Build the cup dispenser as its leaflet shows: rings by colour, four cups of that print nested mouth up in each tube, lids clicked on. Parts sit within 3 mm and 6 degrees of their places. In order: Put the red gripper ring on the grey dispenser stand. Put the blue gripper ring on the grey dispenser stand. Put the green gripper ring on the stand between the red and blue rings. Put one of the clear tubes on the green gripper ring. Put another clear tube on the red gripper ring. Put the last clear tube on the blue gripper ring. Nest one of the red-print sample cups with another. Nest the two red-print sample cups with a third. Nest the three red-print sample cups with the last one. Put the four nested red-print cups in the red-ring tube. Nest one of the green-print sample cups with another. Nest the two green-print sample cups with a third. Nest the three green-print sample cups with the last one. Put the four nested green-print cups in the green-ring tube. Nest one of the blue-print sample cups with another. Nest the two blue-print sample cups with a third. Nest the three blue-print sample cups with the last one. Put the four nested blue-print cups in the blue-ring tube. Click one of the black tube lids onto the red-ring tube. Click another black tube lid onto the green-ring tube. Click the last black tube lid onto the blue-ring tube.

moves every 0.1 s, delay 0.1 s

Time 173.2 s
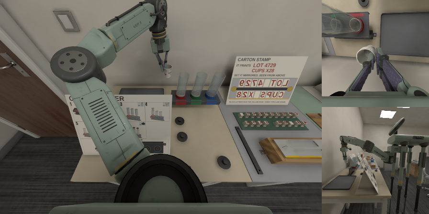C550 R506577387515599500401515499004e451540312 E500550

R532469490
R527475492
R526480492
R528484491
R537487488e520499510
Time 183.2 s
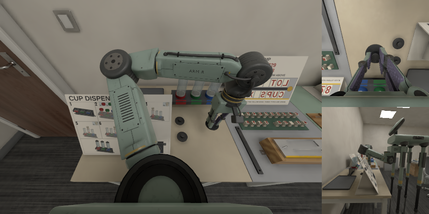C550 R557598314500600500400500499020e468548326 E500550

R481468539e487494491
R481468538
R481466539
R482468538
R481468539
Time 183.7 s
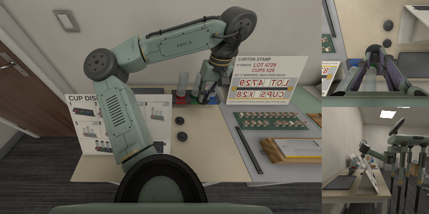C550 R547580335500600500400500499020e461545322 E500550

R480469539
R480472540e503490497
R480478542e504491498
R481490539e502493498
R484502534e500491496
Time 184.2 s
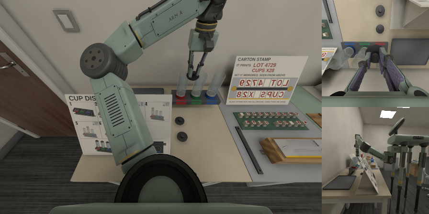C550 R536564356500600499400500499020e462542321 E500550

R490509522e498495496
R495510511e497501499
R498507505
hold
hold
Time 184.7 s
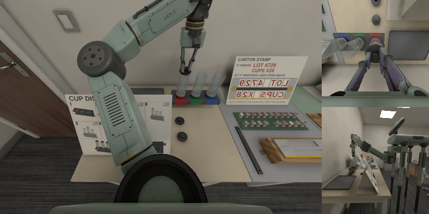C550 R530567367500600500400500499020e462541320 E500550

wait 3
R500501500
R500503501
R500504501
R500505500
R500505500
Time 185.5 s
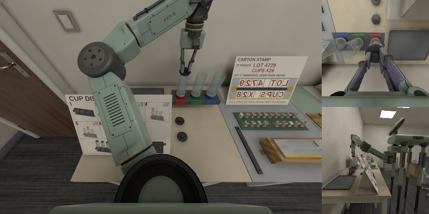C550 R530568367500600500400500499020e461541320 E500550

R500506500
R500506500
R500506500
R500505500
R500505500
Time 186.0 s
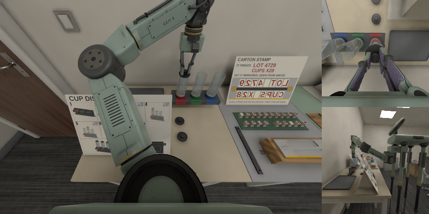C550 R530571367500600500400500499020e460543320 E500550

R500506500
R500508501
R500511501
R500501501500500500500
R501500500
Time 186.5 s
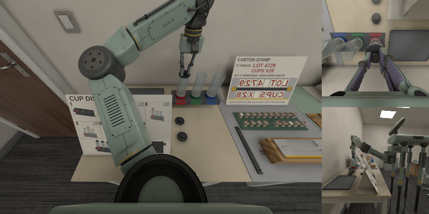C550 R530572368500600501400500499020e460544321 E500550

hold
R500500499
hold
hold
R500500500500500500512
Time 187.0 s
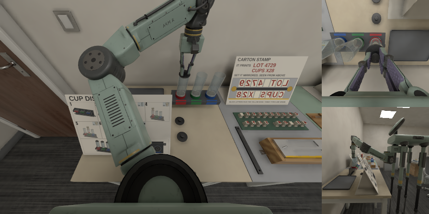C550 R530572367500600501400500499020e460544320 E500550

hold
hold
hold
hold
hold
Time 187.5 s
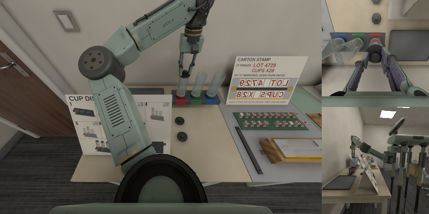C550 R530572367500600501400500499032e460544320 E500550

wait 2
R498492499499500500500
R494485497
R486483494499500500500
R477486492
R468499488e473501483
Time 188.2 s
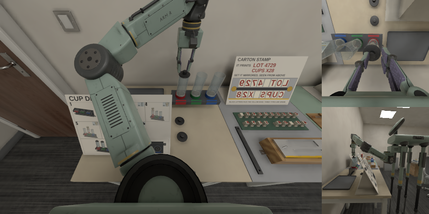C550 R526566365500600500400500499032e459542319 E500550

R462514485e464502475
R459527485e460504470
R462534486e463512473
R471535488e470519480
R480532492e479517486
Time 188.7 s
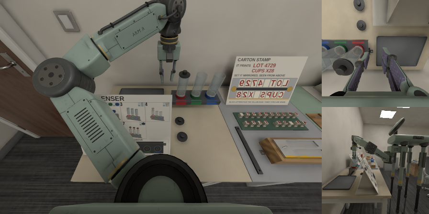C550 R507578358500600500400500499032e441545306 E500550

R488525495e487506488
R494516498e494494489
R497508499e498492493
R499502500
hold
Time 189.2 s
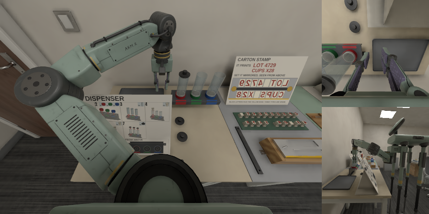C550 R502587356500600499400500499032e434547300 E500550

hold
hold
B499498500
B498493500
B497488500
B495484500
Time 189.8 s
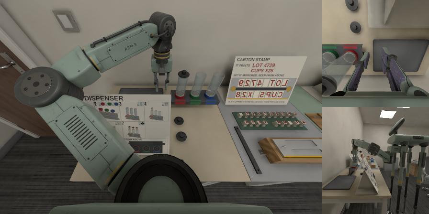C550 R502587356500600499400500499032e434547300 E500550

B493479500
B492475499
B492472499
B491468500
B489465500
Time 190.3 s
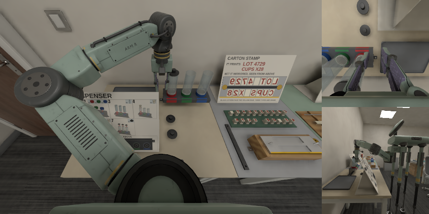C550 R502587356500600499400500499032e433547300 E500550

B488462499
B488460499
B487458500
B487458500
B487456499
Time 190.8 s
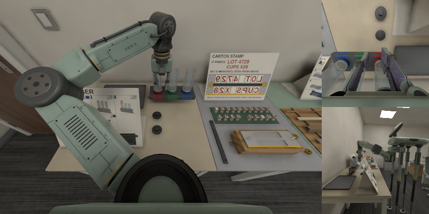C550 R502587356500600499400500499032e432547300 E500550

B487456499
B487457499
B487458499
B487460500
B488461500
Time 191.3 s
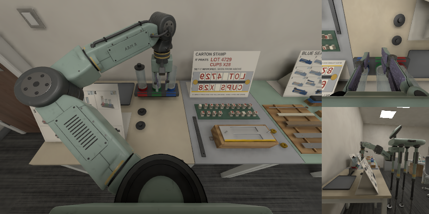C550 R502587356500600499400500499032e432547300 E500550

B489464499
B490467499
B491471500
B493475500
B494479500
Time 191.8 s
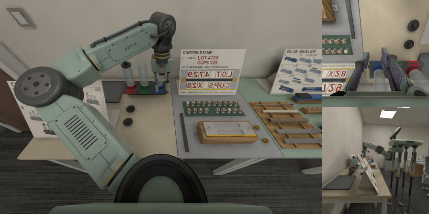C550 R502587356500600499400500499032e433547300 E500550

B495483500
B496487500
B497491499
hold
hold
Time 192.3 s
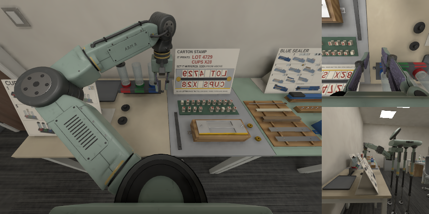C550 R502587356500600499400500499032e434547300 E500550

hold
hold
hold
E501499
E516494
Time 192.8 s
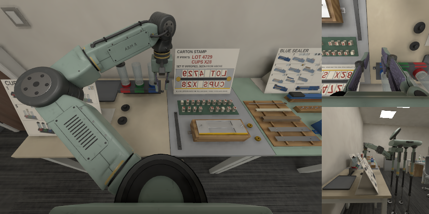C550 R502587356500600499400500499032e434547300 E500550

E545485
E578474
E603466
E610463
E597468
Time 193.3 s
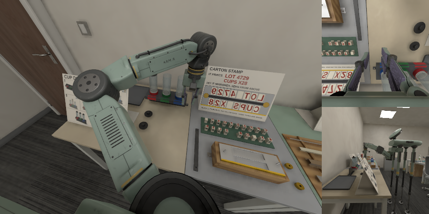C544 R543590348500600499405500532032e461549317 E519544

E567478
hold
hold
hold
hold
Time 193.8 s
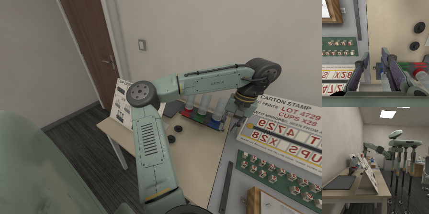C538 R575592330500600500418500558032e488551324 E536538

hold
hold
R490502503500500500506
R478505507501500500500
R467513511
R459520514e461517490
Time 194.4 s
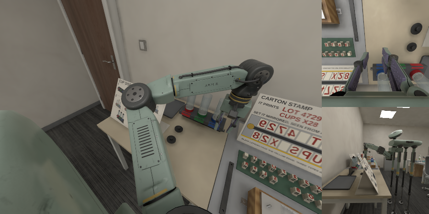C538 R569593332500600501419499558038e484553323 E536538

R457524514e458516486
R457525514e459503479
R456526514500499500500e461504477
R456526515e463512478
R457526515e467518480
